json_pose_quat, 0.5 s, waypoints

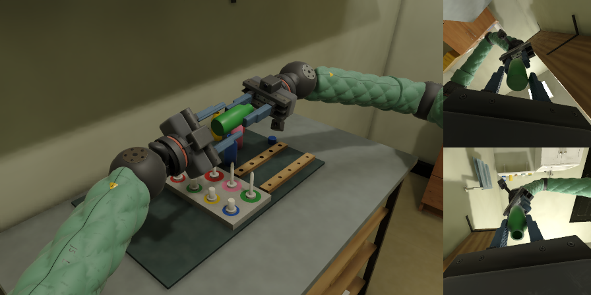R 641 16 296, 0 100 -7, -99 -1 -17, 36. L 640 55 296, 0 -100 8, 64 6 76, 51. Base. Camera 236 523 610, 57 -64 -51, -74 -67 1
{"right": {"position": [0.641, 0.016, 0.296], "rotation": [0.521, -0.561, 0.471, 0.438], "gripper": 0.036}, "left": {"position": [0.640, 0.055, 0.296], "rotation": [0.689, 0.639, 0.232, -0.252], "gripper": 0.051}, "base": [0.000, 0.000, 0.000]}

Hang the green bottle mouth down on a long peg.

{"right": {"position": [0.641, 0.017, 0.296], "gripper": 0.053}, "left": {"rotation": [0.689, 0.639, 0.232, -0.251], "gripper": 0.032}}
